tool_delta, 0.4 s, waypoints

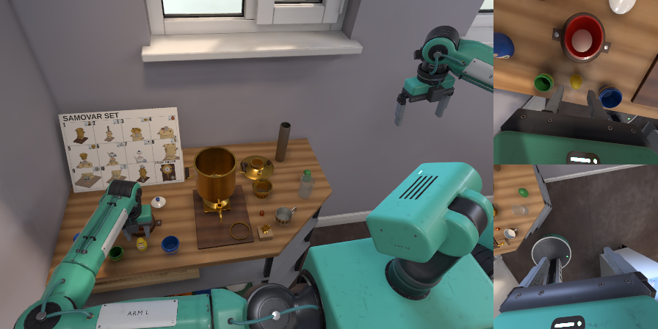R 514 516 733, 18 98 -1, 97 -18 17, 110. L -301 899 563, -1 100 0, 97 1 23, 47. Base. Camera 1786, 4 71 71, 100 -5 0

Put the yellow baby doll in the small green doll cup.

R500500500 L502500536499501500500 B500500500
